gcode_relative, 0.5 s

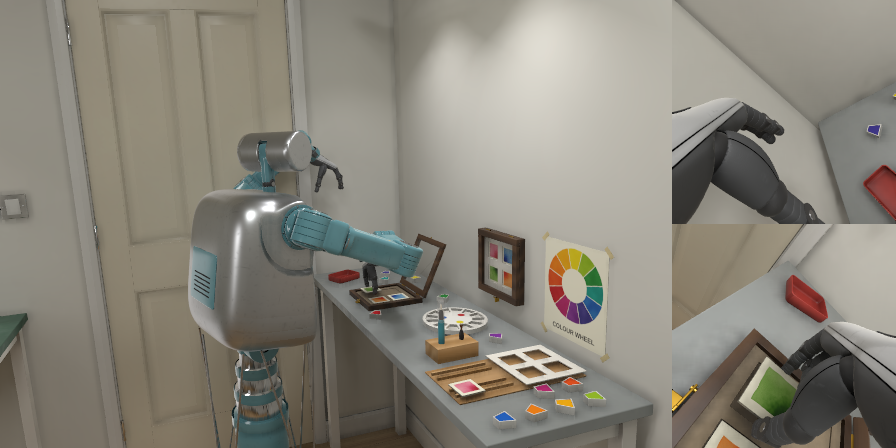R 504 73 34, 0 0 -100, 30 95 0, 37, tips 15 11 125, 15 82 126, 6 44 68. L 550 380 373, 0 0 -100, -100 0 0, 96, tips 15 12 123, 21 -106 124, 4 -106 125. Base. Camera -629 -1401 622, 55 81 -18, 82 -57 -5

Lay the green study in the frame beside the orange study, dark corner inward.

T1 G91 G1 X0.0 Y0.4 Z-5.5 A0.0 B0.1 C0.0 S35.2
T1 M100 (thumb) -0.2 -2.7 0.0
T1 M100 (index) -0.2 2.8 0.0
